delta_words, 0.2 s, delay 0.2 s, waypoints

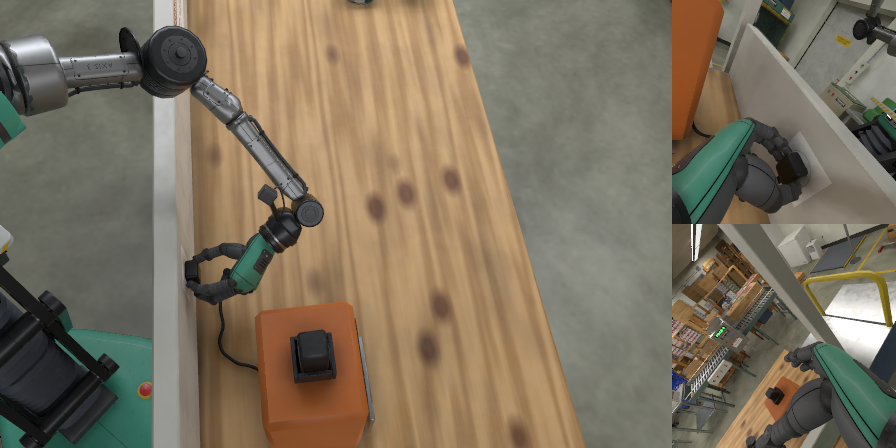R -321 539 112, 62 33 71, 66 27 -70, 96, tips 15 -12 123, 21 106 124, 4 106 125, -13 107 122, -28 104 102. L -214 1058 478, -93 37 5, 3 -4 100, 34, tips 16 -20 124, 23 -69 125, 6 -69 126, -10 -43 56, -22 -42 51. Camera 1175, 2 88 48, 100 -3 0

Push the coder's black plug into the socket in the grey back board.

R right 1 away 1 tipaway 0 L right 15 away 3 tipaway 0 open 14t500508499i500490499m500491499r500502503l500501501
